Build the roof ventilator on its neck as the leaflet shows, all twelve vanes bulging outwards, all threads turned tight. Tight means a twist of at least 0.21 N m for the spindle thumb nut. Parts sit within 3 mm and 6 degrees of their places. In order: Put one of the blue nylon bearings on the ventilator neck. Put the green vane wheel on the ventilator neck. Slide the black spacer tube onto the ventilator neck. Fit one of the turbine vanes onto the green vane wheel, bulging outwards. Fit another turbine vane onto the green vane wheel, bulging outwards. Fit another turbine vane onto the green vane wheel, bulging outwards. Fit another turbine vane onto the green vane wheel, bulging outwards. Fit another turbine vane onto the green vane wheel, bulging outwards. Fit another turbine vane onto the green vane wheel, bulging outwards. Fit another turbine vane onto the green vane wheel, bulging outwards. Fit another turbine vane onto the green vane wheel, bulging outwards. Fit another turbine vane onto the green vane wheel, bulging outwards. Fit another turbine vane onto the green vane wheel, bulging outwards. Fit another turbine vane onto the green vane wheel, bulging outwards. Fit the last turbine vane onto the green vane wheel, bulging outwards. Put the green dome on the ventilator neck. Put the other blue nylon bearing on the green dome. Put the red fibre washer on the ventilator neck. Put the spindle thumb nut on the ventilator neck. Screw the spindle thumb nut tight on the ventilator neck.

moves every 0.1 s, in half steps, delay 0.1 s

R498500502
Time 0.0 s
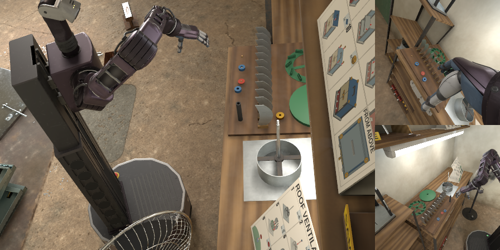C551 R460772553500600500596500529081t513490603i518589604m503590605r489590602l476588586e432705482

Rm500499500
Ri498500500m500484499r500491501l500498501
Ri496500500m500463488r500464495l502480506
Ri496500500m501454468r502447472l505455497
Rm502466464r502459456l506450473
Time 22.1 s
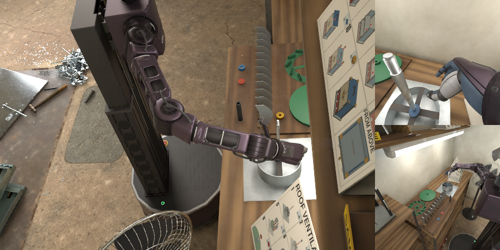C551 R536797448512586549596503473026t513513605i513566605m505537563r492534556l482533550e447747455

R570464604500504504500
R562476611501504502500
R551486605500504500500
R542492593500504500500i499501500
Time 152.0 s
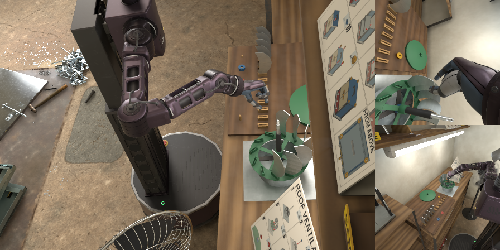C551 R515779486541586469572491569009t513524605i513555606m506537562r491534555l482532550e423739450

R509502591502484499500e553502505
R511504605502482499500
R510508620502478499500
R511514635500474500500e602504525
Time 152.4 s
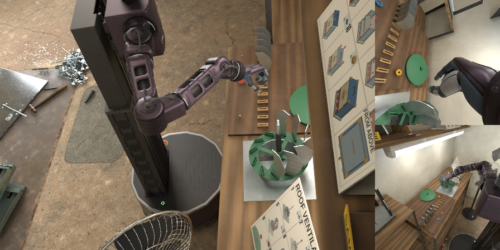C551 R517780504544586475564490576009t513524605i513555606m506537562r491534555l482532550e434740451

R512518637498474501500e607502534
R510522638496472501500e612506545
R508530636496468501500e610516558
R505536635496466501500
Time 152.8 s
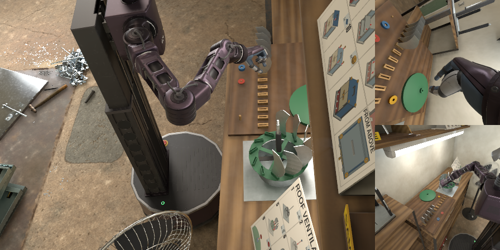C551 R519784530547586482549491587009t513524605i513555606m506537562r491534555l482532550e455742458

R504544632494464502500
R500550629493462503500
R498554623493462503500
R498552610493464503500
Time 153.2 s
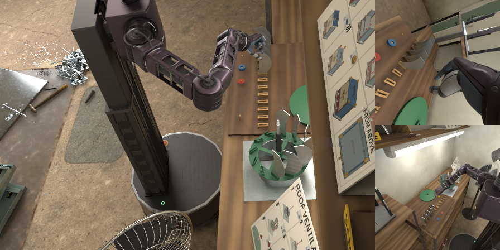C551 R520793555549586489527496596009t513524605i513555606m506537562r491534555l482532550e475746472

R498546589494472502500
R498536556496482500500
R498526529
R497516510500496500500
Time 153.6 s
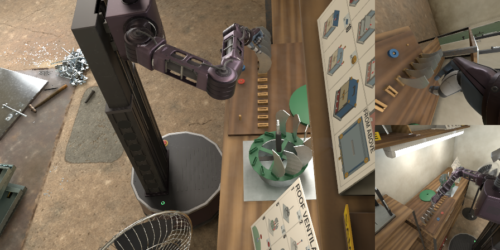C551 R520801571550587494511500599009t513524605i513555606m506537562r491534555l482532550e485751485

R497508503
hold
hold
R499500503
hold
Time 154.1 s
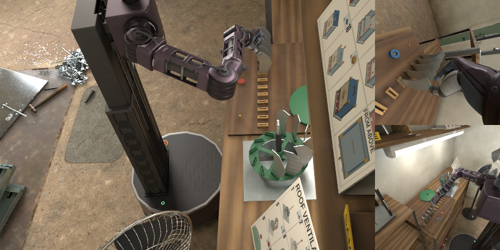C551 R520803571549587495510500600009t513524605i513555606m506537562r491534555l482532550e485753486

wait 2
R498512501
R500526500t500506500i501493500
R499534498e496514501
R499530498t500506500i501493500
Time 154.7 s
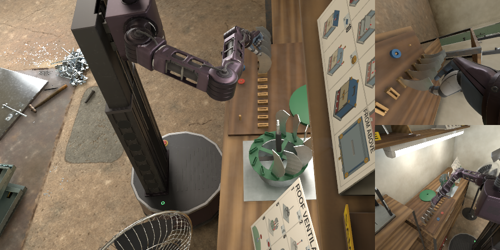C551 R520805571549587495510500599007t513525605i513553606m506537562r491534555l482532550e485754486

R498520501t500506499i501493499
Rt500506499i501494499
Rt500505500
Rt500502499
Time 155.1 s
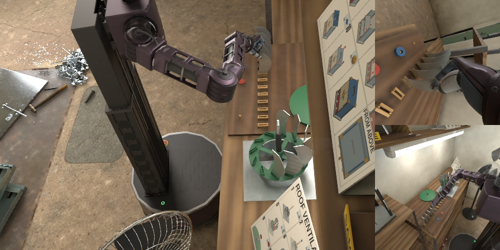C551 R521810571549587495510500599000t513532604i514545606m506537562r491534555l482532550e485756486

Rt501506497i501493497m500500498r500500499l500501499
Ri501492497m500500497r500500497l501500498
Rt501507497i501492497l501500498
Rm500500497l501500498
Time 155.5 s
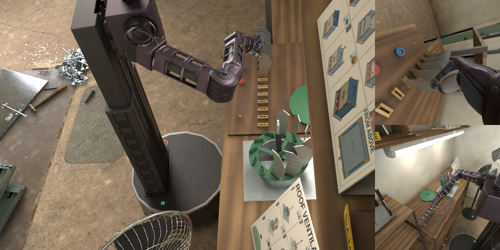C551 R521810571549587495510500599000t513533604i514544605m506537560r491534554l482533549e485756486

Rr500500498l501500498
Rm500500497r500500498l500500498
hold
Rm500500498r500501498l500501499
hold
R499490503
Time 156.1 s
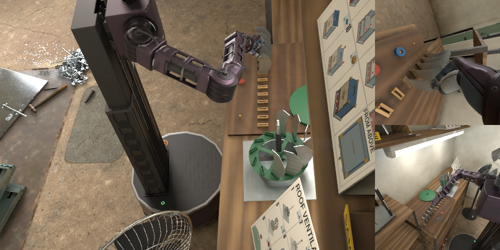C551 R521810571549587495510500599000t513533604i514543605m506537555r492534550l482533545e485756486

R499474503m500501499r500501499l500501499
R499458492
R499452475500502500500
R499450449500504500500
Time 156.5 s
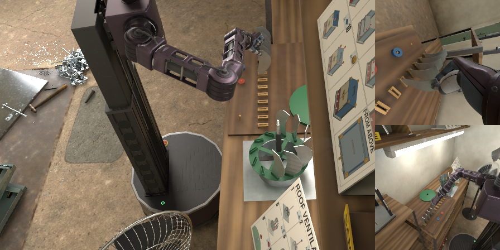C551 R521805570549587495510500599000t513533604i514543605m506538554r492535549l482534544e485753486

R499446421500508500500
R499440397500510500500
R495438388501516502500
R491440383501522502500
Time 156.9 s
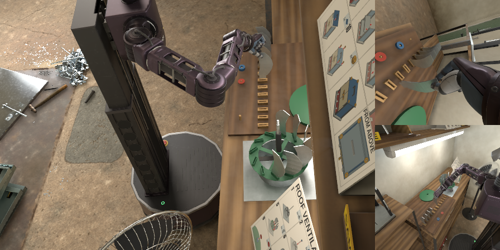C551 R521794554549587493515500599000t513533604i514543605m506538554r492535549l482534544e477745474

R487446378500530500500
R484454375499536498500
R481458374499540498500
R479460373501542497500
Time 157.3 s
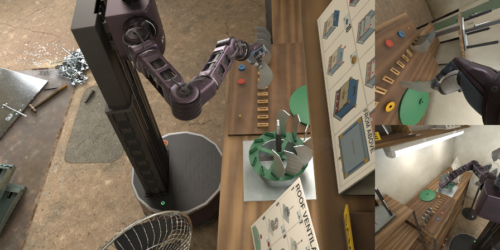C551 R518784530547587484535499594000t513533604i514543605m506538554r492535549l482534544e459740460

R478464376501544497500
R478468378501546497500
R479472386499546498500
R480474394499544498500
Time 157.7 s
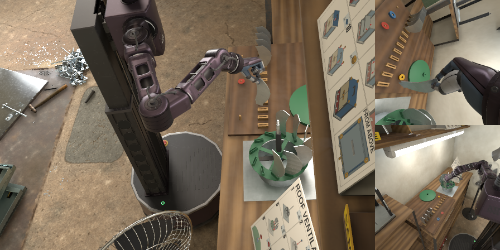C551 R514778505542587472560497580000t513533604i514543605m506538554r492535549l482534544e438739452

R483476406499540498500
R484478410499538498500
R485478405499540496500e442508499
R482478393500544496500
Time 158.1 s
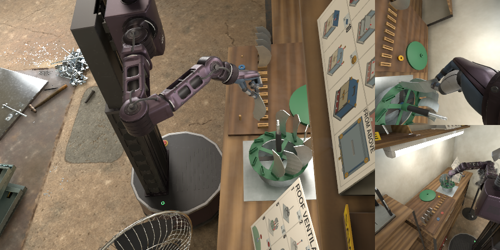C551 R511773485534586462579496561000t513533604i514543605m506538554r492535549l482534544e425739450

R481480383500548496500
R479482373501552497500
R480488371499554498500
R486496375499552496500
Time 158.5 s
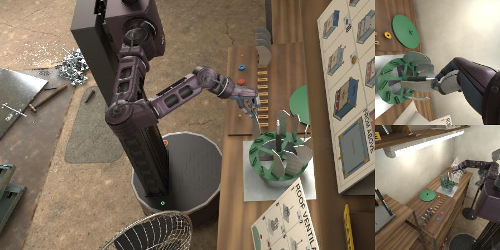C551 R506770462522586454594493533000t513533604i514543605m506538554r492535549l482534544e414740450

R493512389499548496500
R502534416499538498500
R513556444499528498500
R519564478497518499500
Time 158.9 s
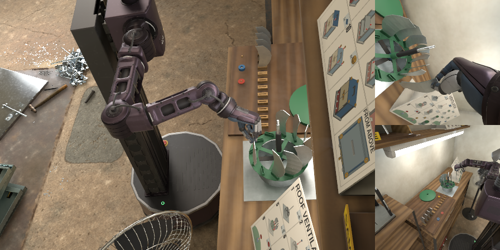C551 R505773441509586449600491504000t513533604i514543605m506538554r492535549l482534544e411740450

R524560506497510499500
R521544526498506501500
R517524534
R510510531
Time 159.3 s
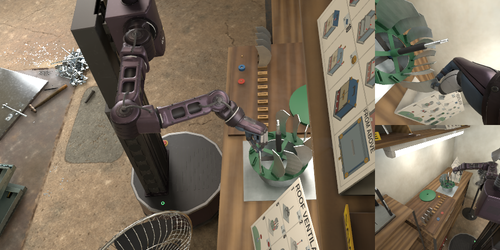C551 R508784442506585448600491497000t513533604i514543605m506538554r492535549l482534544e417740450

R506502521
R502500512
hold
hold
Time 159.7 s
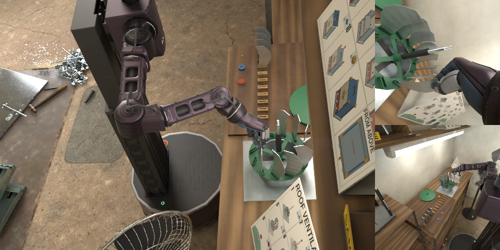C551 R510784445506585448600491496000t513533604i514543605m506538554r492535549l482534544e420740450

hold
hold
hold
R503502501500496500500
